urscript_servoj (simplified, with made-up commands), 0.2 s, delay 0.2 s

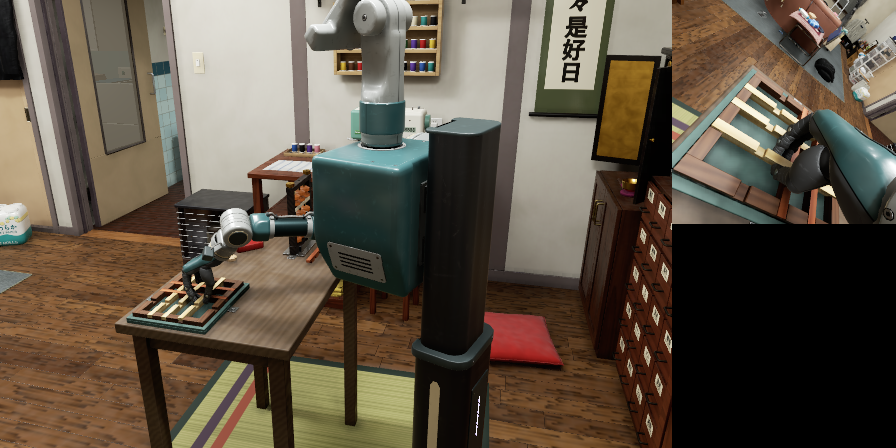R joints 44 29 -60 96 28 -67 40, 582 -21 788, 2 0 -100, 95 30 2, 8, tips 16 34 124, 24 56 125, 7 57 125, -11 42 56, -22 42 51. Torso joints 665. Base. Camera -408 782 1440, 54 -76 -35, -82 -57 -2
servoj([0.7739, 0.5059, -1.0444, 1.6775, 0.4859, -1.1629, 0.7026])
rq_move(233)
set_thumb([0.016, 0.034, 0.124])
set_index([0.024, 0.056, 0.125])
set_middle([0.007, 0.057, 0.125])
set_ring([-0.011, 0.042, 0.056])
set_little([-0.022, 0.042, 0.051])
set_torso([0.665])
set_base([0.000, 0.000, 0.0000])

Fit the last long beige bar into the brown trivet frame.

servoj([0.7748, 0.4949, -1.0544, 1.6640, 0.4710, -1.1695, 0.7015])
rq_move(255)
set_thumb([0.016, 0.036, 0.124])
set_index([0.024, 0.055, 0.125])
set_middle([0.007, 0.056, 0.125])
set_ring([-0.011, 0.043, 0.056])
set_little([-0.022, 0.041, 0.051])
set_base([0.000, 0.000, 0.0002])
